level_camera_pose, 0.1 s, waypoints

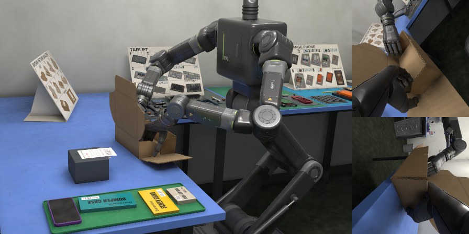R -180 601 1809, -62 70 -36, 46 -5 -89, 4, tips 11 38 123, 21 57 124, 4 59 124, -13 60 121, -28 60 109. L -67 601 1626, -26 95 -16, 52 0 -86, 40, tips 14 -18 124, 21 -77 126, 4 -68 125, -12 -68 122, -27 -71 109. Base. Camera 623, 1 28 96, 100 -4 0
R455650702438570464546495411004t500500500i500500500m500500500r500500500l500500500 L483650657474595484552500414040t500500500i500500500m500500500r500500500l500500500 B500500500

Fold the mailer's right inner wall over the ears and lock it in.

R454654703437569464546496411000t506519493i499492497m500496498r500499500 L486640657474595484552500414046t501504501i500498500m500491500r500491500l500492500
